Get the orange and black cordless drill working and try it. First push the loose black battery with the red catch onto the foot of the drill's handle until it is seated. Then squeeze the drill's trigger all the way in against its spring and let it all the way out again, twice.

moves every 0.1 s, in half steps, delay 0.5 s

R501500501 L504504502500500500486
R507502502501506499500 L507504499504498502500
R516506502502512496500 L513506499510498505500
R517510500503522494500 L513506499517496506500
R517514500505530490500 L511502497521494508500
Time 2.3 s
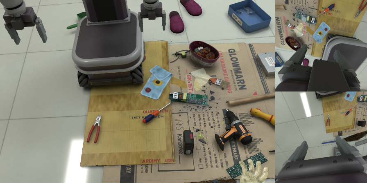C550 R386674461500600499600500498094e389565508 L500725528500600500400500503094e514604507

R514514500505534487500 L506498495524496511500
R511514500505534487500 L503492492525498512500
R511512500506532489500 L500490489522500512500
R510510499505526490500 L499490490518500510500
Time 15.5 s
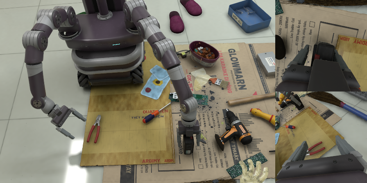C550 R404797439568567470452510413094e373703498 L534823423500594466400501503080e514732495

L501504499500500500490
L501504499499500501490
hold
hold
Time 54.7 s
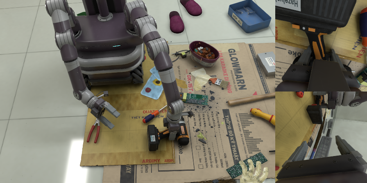C550 R448799448573532439542409503094e398723519 L515832447490600500494499600062e507728492

hold
L499498499499498499500
L497490497496494496500
L496482493492488488500
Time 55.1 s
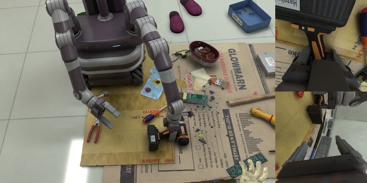C550 R448799448573532439542409503094e398723519 L515832447490600500494500600084e507727492

L495482491489482483500
L490486490486476480500
L489492491485474478500
L489496491484476477500
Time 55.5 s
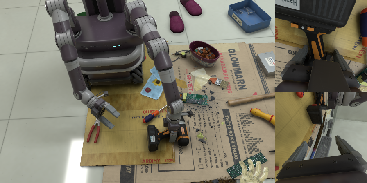C550 R448799448573532439542409503094e398723519 L515832447491600499493500600087e507727492

L489498488484476477500
L490498490482476478467
L492496491479478478500e455476502
L493494493475482479500e457476504
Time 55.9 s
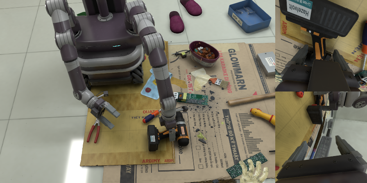C550 R448799448573532439542409503094e398723519 L513828445505599490479510597087e502719492

L493494493469486482500e461484512
L495496494468490484500
L496492496465490483500
L497500497468492486500
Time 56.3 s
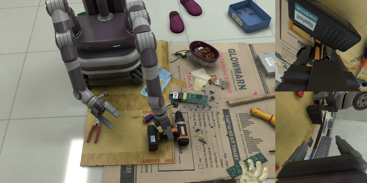C550 R448799448573532439542409503094e398723519 L511827444523595480467526590055e494715491

L500508494475496491500
L506514495485498495500
L507516493
L506512495
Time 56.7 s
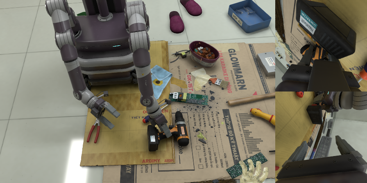C550 R448799448573532439542409503094e398723519 L509826443537586465463548580054e487715493

L503506497
hold
hold
L503504500500498500496
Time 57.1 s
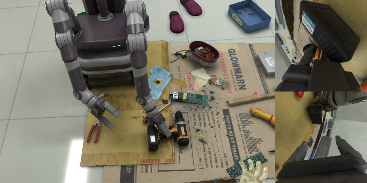C550 R448799448573532439542409503094e398723519 L510828442543577454464562570054e484721496

hold
L503504500500500500460
L501504499500500500460
L501504499501500499490
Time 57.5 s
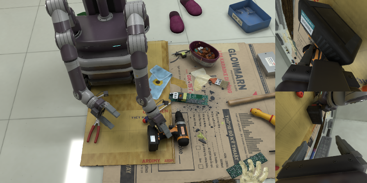C550 R448799448573532439542409503094e398723519 L510828442543577453464562570054e484721496

L501504499500500500490
L501504499499500499490
hold
hold
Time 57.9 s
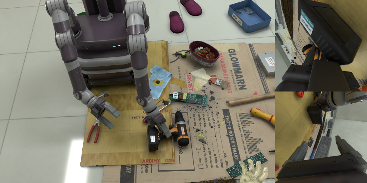C550 R448799448573532439542409503094e398723519 L510828442543577454464562570039e484722496

hold
hold
L504496499507498504500
L507484499512496510500
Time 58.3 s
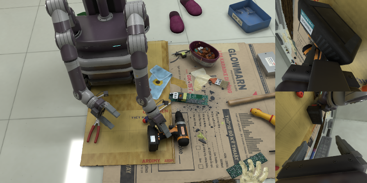C550 R448799448573532439542409503094e398723519 L510828442543577454464562570039e484722496

L513468499515494519500
L518454499512492519500
R500500500 L531436495501494510500
L544420494493498501500
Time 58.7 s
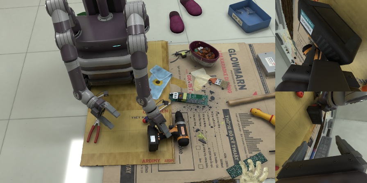C550 R448799448573532439542409503094e398723519 L510828442543578454464562570039e484722496

L571434494492496497500
L596462497493492496500
L612488499496488496500
L616494498499486496500
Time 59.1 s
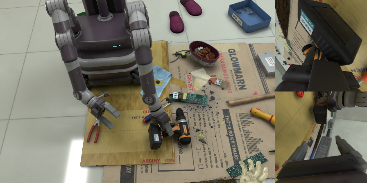C550 R448799448573532439542409503094e398723518 L512822442534587464453549574039e489714495

L616496498499486496500
L617496499499488496500
L616494498500488494500
L618494494500486494500
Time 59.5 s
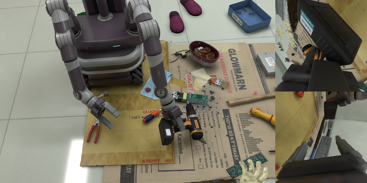C550 R447799448573532439542409503094e398723519 L528812441535585461451552570039e498706499

L619494492500486494500
L615492491500488497500
L594492489500490497500
L568490488500494497500
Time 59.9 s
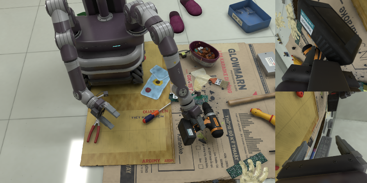C550 R447799448573532439542409503094e398723519 L555813441539585465444553564039e515712499

L539490488
L517488489
hold
L506492492500500497500
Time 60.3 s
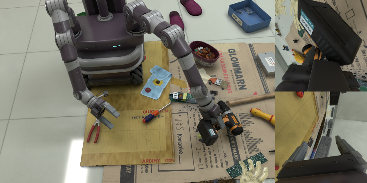C550 R448799448573532439542409503094e398723519 L577814441543584469439553559039e526721501

hold
hold
hold
hold
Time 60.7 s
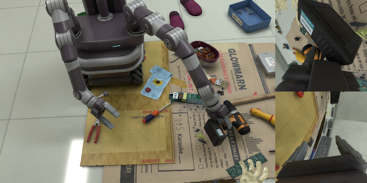C550 R447799448573532439542409503094e398723519 L582814441544584469439554558039e527724502

L506492495500500497500
L507488493
L506486492
L506486492
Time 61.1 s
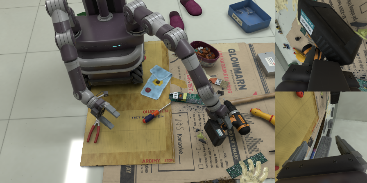C550 R448799448573532439542409503094e398723519 L582814440545584469439554558039e527724502

L506490492501500499500
hold
hold
L504494496
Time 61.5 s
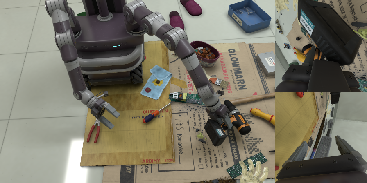C550 R448799448573532439542409503094e398723519 L582813440545583469440555558039e527724502

L506500500500500503500
L508506503498502510500
L512516510497502517500
L514524517494504522500
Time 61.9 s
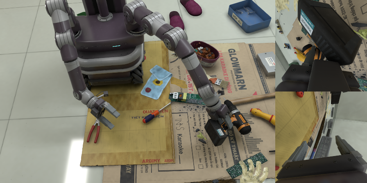C550 R448799448573532439542409503094e398723519 L582812440545584469439554558039e527723502

L512530516494504517500
L514528506497504500500
L516526499502500484500
L513518490503500477500
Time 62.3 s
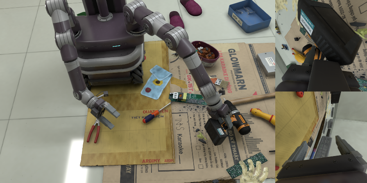C550 R448799448573532439542409503094e398723519 L583814442538586467436551558039e530724504

L505512482502502476500
L502512479499502473500
L501516477501502472500
L502512479501502475500
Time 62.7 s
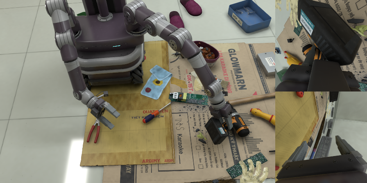C550 R447799448573532439542409503094e398723519 L584822444535587464436550558039e532730506

L502504482501502480500
L505500487
Le490488498
hold
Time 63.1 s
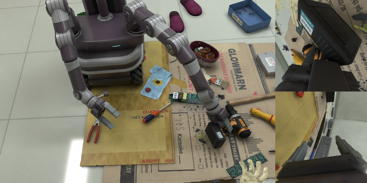C550 R448799448573532439542409503094e398723519 L584825442548580465445559559039e529733504

hold
hold
hold
L502496493
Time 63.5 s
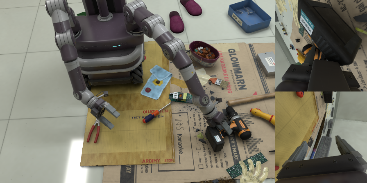C550 R448799448573532439542409503094e398723519 L584827440556575465452564560039e525739502

hold
hold
hold
L504504493500500500519
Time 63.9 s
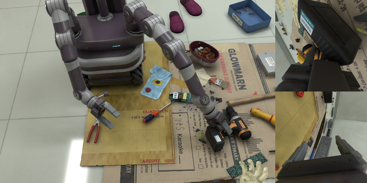C550 R448799448573532439542409503094e398723519 L584827440556575465452564560039e525739503

hold
hold
hold
L500504497
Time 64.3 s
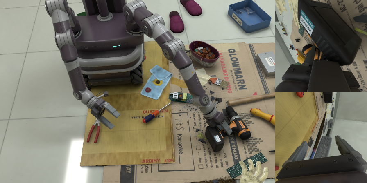C550 R448799448573532439542409503094e398723519 L584827440556575465452564560039e525739503

L490490504
L480474511
L470460518
L464450523501498501536e470408518
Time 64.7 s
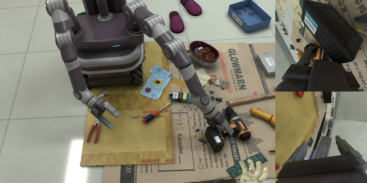C550 R448799448573532439542409503094e398723519 L584827440556575464452564560058e525739503

L464442526
L465436527
L467432529
L472432526500500500500
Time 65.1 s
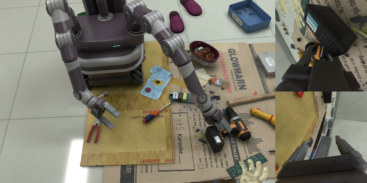C550 R448799448573532439542409503094e398723519 L581823442556575464452564560058e524734503

L481448521
L488468514
L494486508
hold
